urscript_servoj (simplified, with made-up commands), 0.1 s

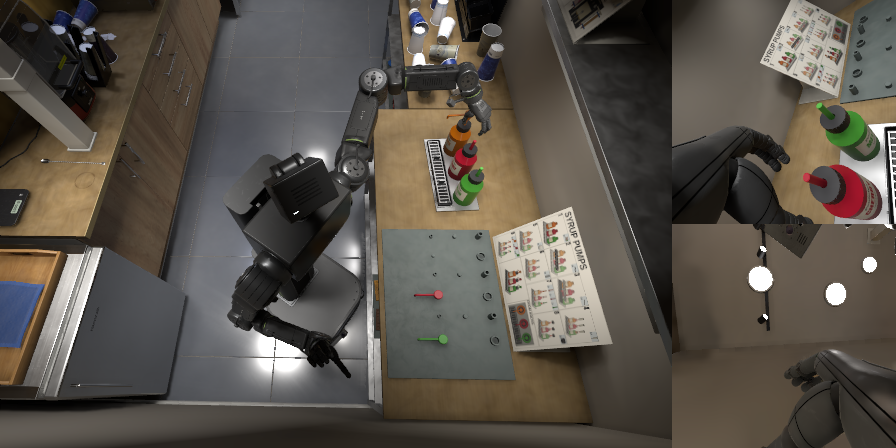R joints -20 14 -2 137 28 50 -29, 352 -245 372, 80 -18 57, -57 3 82, 81, tips 13 -10 103, 18 89 104, 3 90 105, -11 90 102, -24 88 86. L joints 70 118 -68 83 116 -64 -42, 279 680 280, -3 12 -99, -100 6 4, 55, tips 12 -5 105, 20 -73 106, 6 -73 105, -8 -34 55, -18 -33 49. Torso joints 772. Base. Camera 381 -273 1275, -25 33 -91, 81 58 -1
right: servoj([-0.3525, 0.2420, -0.0344, 2.3993, 0.4927, 0.8704, -0.5128])
right: rq_move(0)
right: set_thumb([0.013, -0.010, 0.103])
right: set_index([0.018, 0.089, 0.104])
right: set_middle([0.003, 0.090, 0.105])
right: set_ring([-0.011, 0.090, 0.102])
right: set_little([-0.024, 0.088, 0.086])
left: servoj([1.2239, 2.0548, -1.1950, 1.4413, 2.0209, -1.1152, -0.7360])
left: rq_move(81)
left: set_thumb([0.012, -0.005, 0.105])
left: set_index([0.020, -0.073, 0.106])
left: set_middle([0.006, -0.073, 0.105])
left: set_ring([-0.008, -0.034, 0.055])
left: set_little([-0.018, -0.033, 0.049])
set_torso([0.772])
set_base([0.000, 0.000, 0.0000])

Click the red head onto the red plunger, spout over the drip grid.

right: servoj([-0.3530, 0.2431, -0.0342, 2.3998, 0.4927, 0.8699, -0.5123])
left: servoj([1.2054, 2.1019, -1.2273, 1.7022, 1.9724, -0.9806, -0.5361])
left: rq_move(80)
left: set_thumb([0.012, -0.006, 0.105])
set_base([0.000, 0.000, 0.0005])
